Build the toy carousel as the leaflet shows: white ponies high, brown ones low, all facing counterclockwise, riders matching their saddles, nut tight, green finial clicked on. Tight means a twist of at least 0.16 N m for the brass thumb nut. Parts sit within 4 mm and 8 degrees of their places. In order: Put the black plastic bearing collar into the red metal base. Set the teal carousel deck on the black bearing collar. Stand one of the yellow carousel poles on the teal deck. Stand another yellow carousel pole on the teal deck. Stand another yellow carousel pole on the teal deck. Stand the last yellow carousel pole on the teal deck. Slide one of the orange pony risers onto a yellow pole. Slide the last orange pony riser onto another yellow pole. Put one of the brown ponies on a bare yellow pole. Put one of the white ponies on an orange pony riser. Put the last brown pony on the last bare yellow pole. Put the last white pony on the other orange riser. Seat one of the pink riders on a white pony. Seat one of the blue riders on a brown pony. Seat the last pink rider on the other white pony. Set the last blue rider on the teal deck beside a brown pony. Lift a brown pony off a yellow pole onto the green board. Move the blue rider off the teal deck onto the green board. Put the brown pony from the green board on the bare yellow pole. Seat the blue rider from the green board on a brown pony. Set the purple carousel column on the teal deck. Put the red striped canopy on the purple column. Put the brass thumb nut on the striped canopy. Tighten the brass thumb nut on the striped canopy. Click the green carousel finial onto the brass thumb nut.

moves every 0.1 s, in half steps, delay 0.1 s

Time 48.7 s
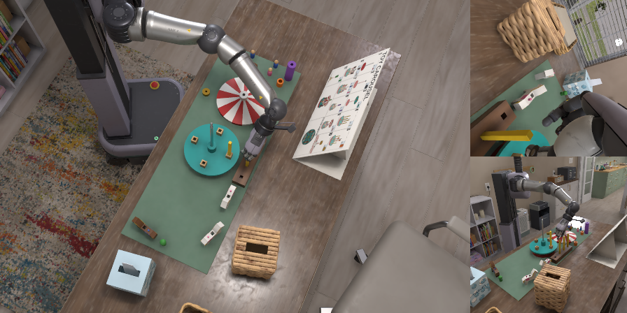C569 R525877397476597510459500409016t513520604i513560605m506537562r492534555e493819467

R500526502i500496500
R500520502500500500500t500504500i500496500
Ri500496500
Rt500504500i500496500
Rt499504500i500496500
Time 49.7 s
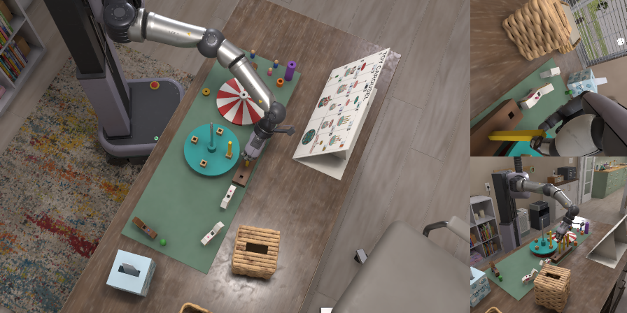C569 R526882397477597511459501409001t512529605i513549606m506537562r492534555e492821465

R498496502t501510496i502491496m500500497r500500497
R498474502t501509497i501492497e504484508
R498448502t501507498m500500497e505472512
R494430506500508500500i501494498m500500497r500500498
R489426513500518500500t501506498r500500498
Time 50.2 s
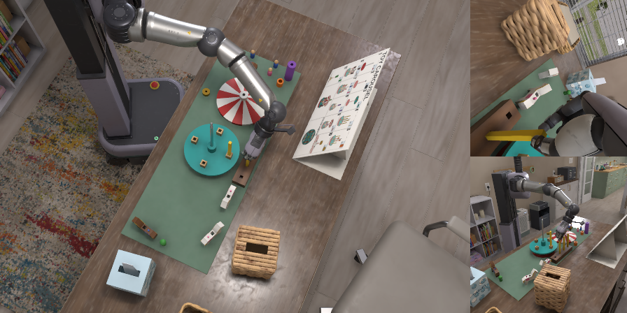C569 R526879397477597511459501409000t513530604i513549605m506537559r492534552e492820466

R479436525500536500500i501495499m500500497r500500498
R468444532500554500500t500505499r500501498
R459454542500568500500
R453462547500574502500
R451466551500576502500
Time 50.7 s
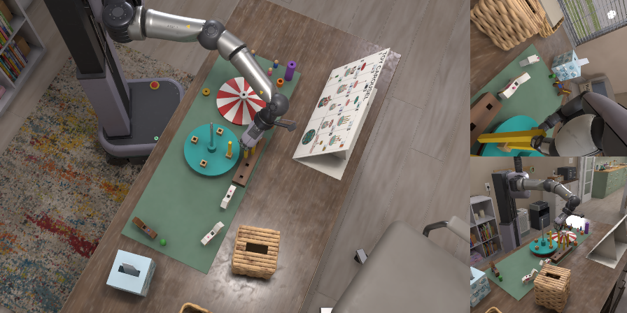C569 R522866401481597516438501422000t513530604i514549606m506537555r492535550e493813468

R449470555500576502500m500500501
R449474557500576500500e501474518
R447476557500576500500e501476522
R447480555500576500500e499470520
R449482555500576500500e497456514
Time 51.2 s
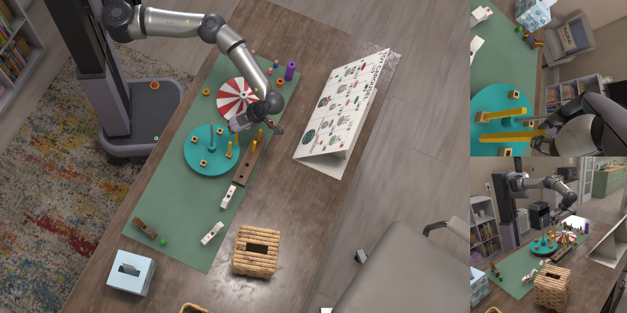C569 R513861411491597524407501462000t512530605i514549606m506537556r492535549e493809471

R451486553502576500500e492440506
R453490551502576502500e486430499
R455498547502576502500e482428493
R459508542502572502500e481434487
R470524532500558502500e487456487
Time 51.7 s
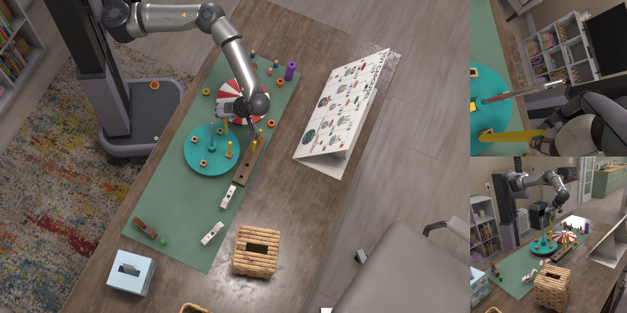C569 R504858421504597525401501513000t512530605i514549606m506537556r492535549e491799473

R481534523500540500500e493478490
R489532513500522500500e498496494
Rt501505498i500495498r500500501
hold
hold
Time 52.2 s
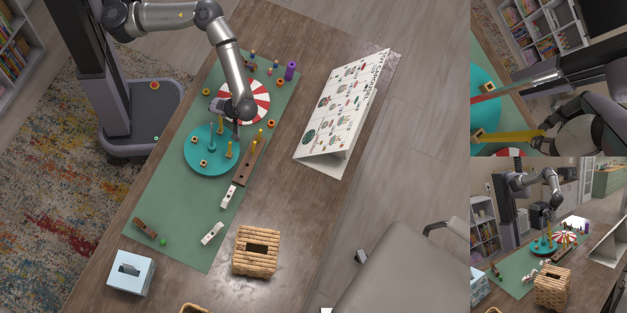C569 R500862425511597524408500540000t512530604i513549605m506537556r492535549e490794471

hold
R498500502500500500500
R498502502
R498506502502506504500
R498510500504510508500e497500480
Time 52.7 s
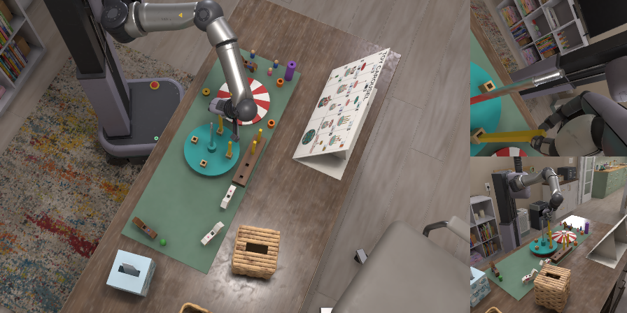C569 R500863425511597524409500540000t513530604i513549605m506537556r492535550e490795471

R500514500e495496476
R500514500e493490478
Re495488488
R498504502500502500500
hold
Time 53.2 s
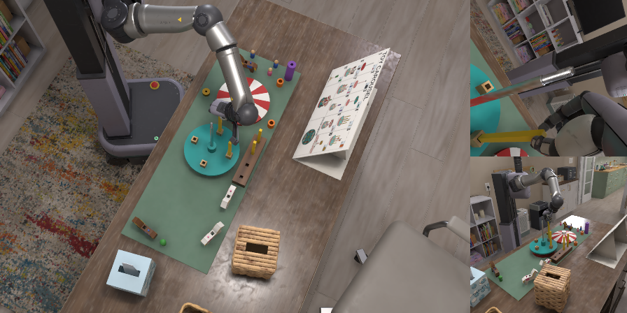C569 R500865425508597525410496544000t513530604i513549605m506537556r492535550e490795467

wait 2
R500502502
R500502502500498500500
R500506504
R498510502
R498514502
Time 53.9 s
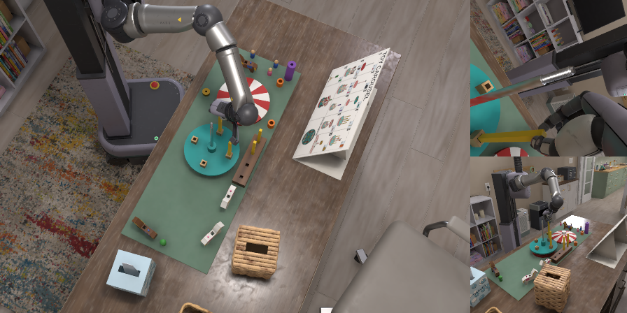C569 R500865425508597525410496544000t513530604i513549605m506537556r492535550e490795467

R498516502
R498518502
R498518502
R498518502
R498516502
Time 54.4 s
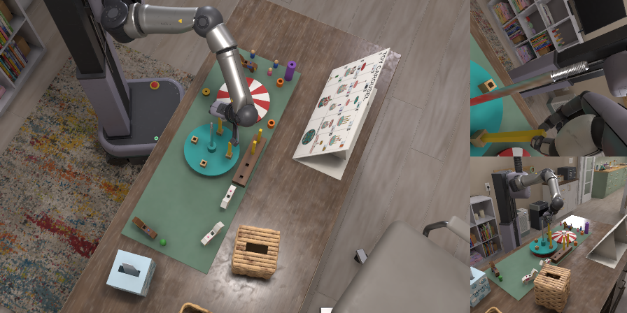C569 R500868425508596525410496544000t513530604i513549605m506537556r492535550e490796466

R498516502
R500516502
R500514502
hold
R498506502
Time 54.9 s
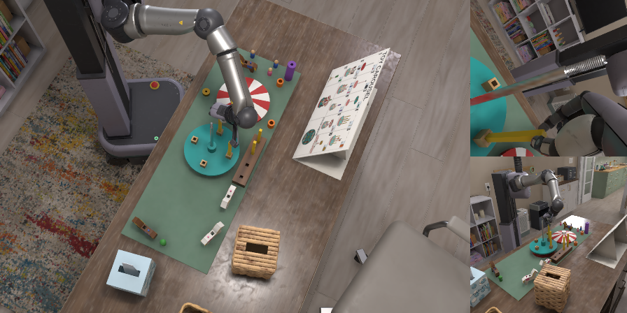C569 R500871425508596525410496544000t513530604i513549605m506537556r492535550e490798466

hold
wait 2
Rt501503499i500497499
R500498502t500501500i500499500
Rt500499500i500501500
R500492502t500498500i500502500
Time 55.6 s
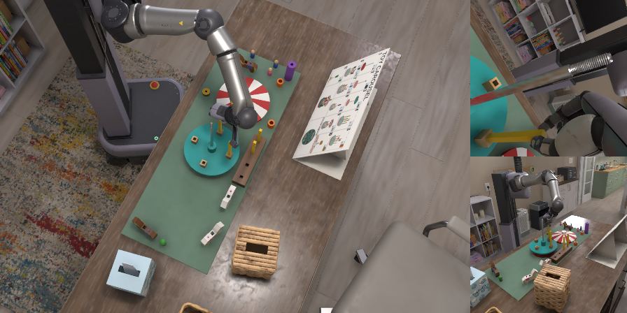C569 R500871425508596525410496544001t513529604i513549605m506537556r492535550e490798466

R500478500500498500500t500497500i500503500
R502462500498494500500t500496500i499504500
R512458495496476500500t500490500i499510500m500499502r500499502
R525462489492456502500t500491500m500499504r500499504
R539474480490436501500t500493500i500507500m499500504r500499504
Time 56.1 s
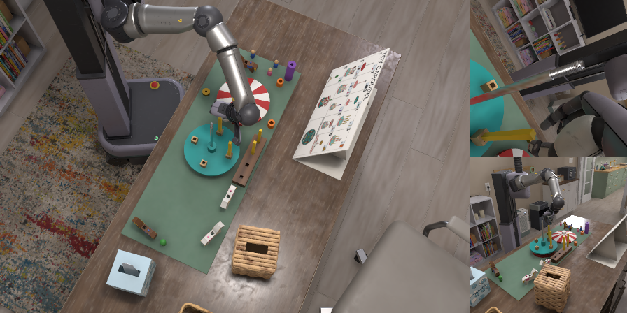C569 R501866425507597524408497539012t512522604i512557605m506537557r492535551e490796467

R552486475488426501500m499500504
R560496469486422499500t500498500m500500502r500500502
R564504468486420497500m500500502
R566510468486418495500e509528523
R566512468486418495500
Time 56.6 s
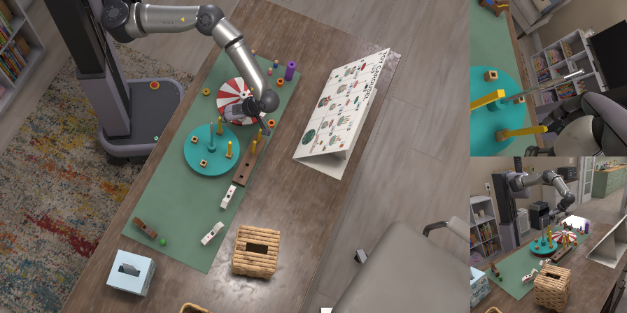C569 R512864419496598517401498490019t512517604i513562605m505536562r492534555e491799470

R564516468486418493500
R562518470486418491500
R556522471488418491500
R550524475491418489500
R541528478491420489500
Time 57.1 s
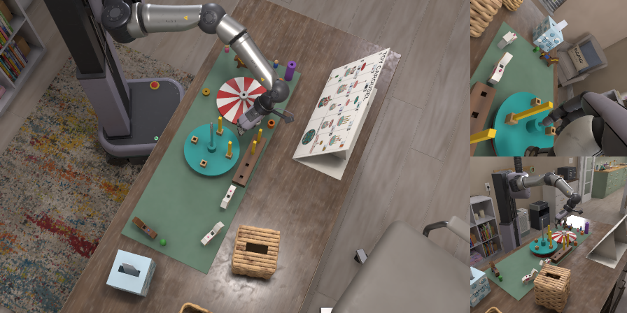C569 R524867412494600506421499439019t512517604i513562605m505536562r492534556e492803475

R535532482493422488500
R525538487493436490500
R514540493496452492500
R506532496496472496500
hold
